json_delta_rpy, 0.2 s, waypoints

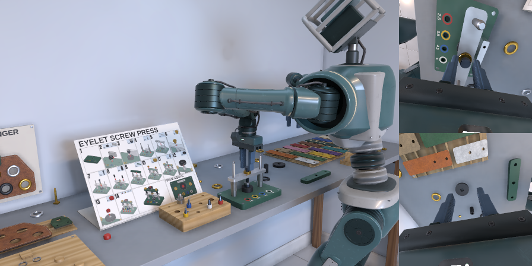R 351 -339 194, -1 -1 -100, -96 26 1, 45. L 350 107 119, 2 -2 -100, 97 -25 2, 29. Base. Camera -272 1241 540, 58 -78 -22, -81 -59 -3

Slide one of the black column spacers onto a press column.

{"right": {"position": {"x": -0.3, "y": 0.1, "z": 1.0}, "rotation": {"roll": -0.2, "pitch": -0.1, "yaw": 0.1}}, "left": {"position": {"x": 14.0, "y": -2.2, "z": 30.0}, "rotation": {"roll": 0.4, "pitch": 0.1, "yaw": 0.0}}}
